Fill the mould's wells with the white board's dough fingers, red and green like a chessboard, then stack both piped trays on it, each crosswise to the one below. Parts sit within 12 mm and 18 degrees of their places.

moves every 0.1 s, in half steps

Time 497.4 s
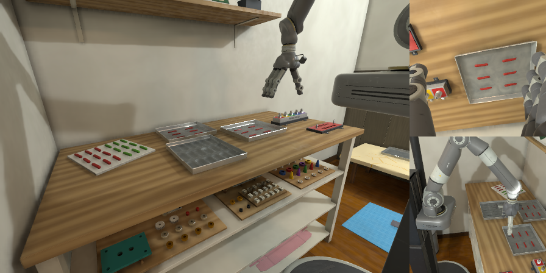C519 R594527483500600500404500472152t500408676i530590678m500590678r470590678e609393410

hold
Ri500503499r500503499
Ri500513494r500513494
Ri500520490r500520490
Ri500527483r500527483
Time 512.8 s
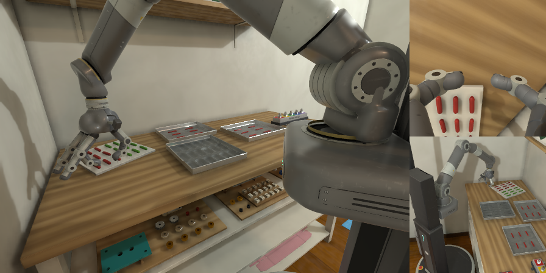C519 R415568393497600496434495425037t500469658i530625657m500529660r470625657e492448358

R440520611502560502500e453582544
R447518596502554502500e462578542
R457514575502544502500
R473508548502528502500
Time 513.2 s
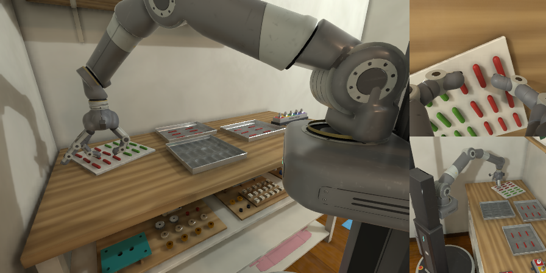C519 R403572415496600497410496458037t500469658i530625657m500529660r470625657e483466367

R486504522502512502500
R495500507
hold
hold
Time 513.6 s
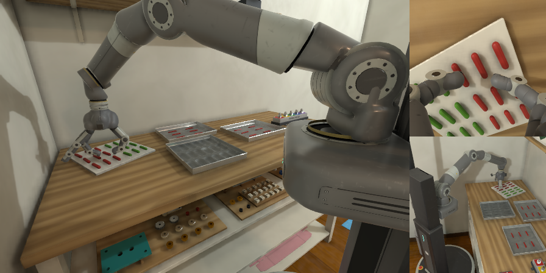C519 R401573418495600498407495463037t500469658i530625657m500529660r470625657e482469369

R500500498500500500500
hold
R500502498t500507500m500496500
R501516492m500495500
R505530487m500495500
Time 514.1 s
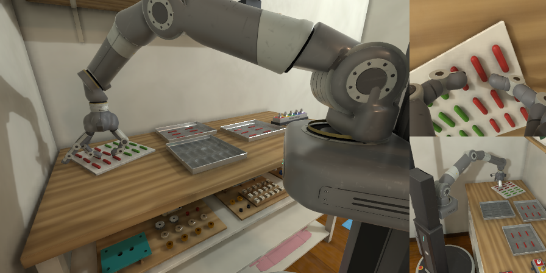C519 R402575417495600498407495463029t500474658i530625657m500526660r470625657e482469369

R505532487t500503500m500495500
R504526491t500502500m500495500
R501518496t500502500m500495500
R500512498t500503500m500495500
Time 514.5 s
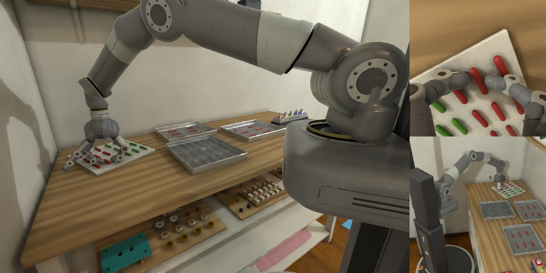C519 R402580415495600498407495463020t500476658i530625657m500520660r470625657e481470368

Rt500504500m500495500
Rt500504500m500495500
Rt500504500m500495500
Rt500504500m500495500
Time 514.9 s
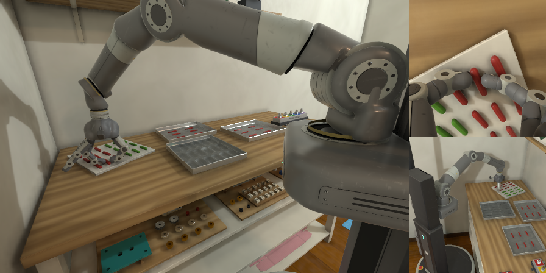C519 R402581415495600498407495463011t500480658i530625657m500514660r470625657e481470368

Rt500504499m500495500
Rt500504499m500495500
R502496502t500504499m500495500
R502488502t500500499i500499501m500498499r500499501
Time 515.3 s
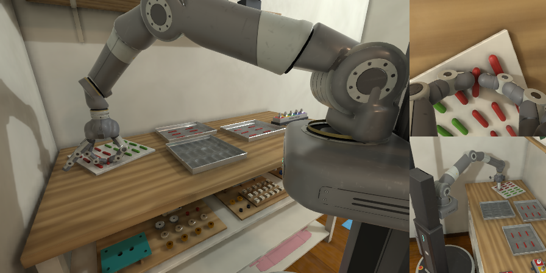C519 R402580415495600498407495463004t500483658i530625657m500511661r470625657e481470368

R506476503i500495504r500495504
R515468507500498502500i500494505r500494505
R539470518497498504500t500502500i500494505m500497499r500494505
R564476528497498506500i500495504r500495504
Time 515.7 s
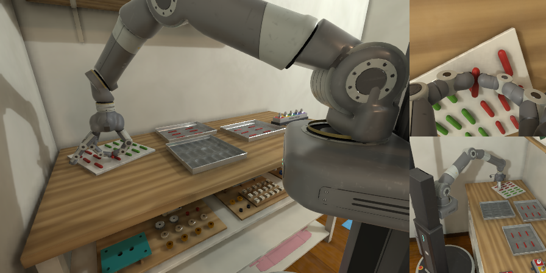C519 R408574418493600497408493462004t500483658i530618662m500510660r470618662e485464368

R588484539497494506500i500496503r500496503
R603488546497494507500t500502499m500497498
R610494551495494507500e556442535
R612498552495494507500i500499501r500499501
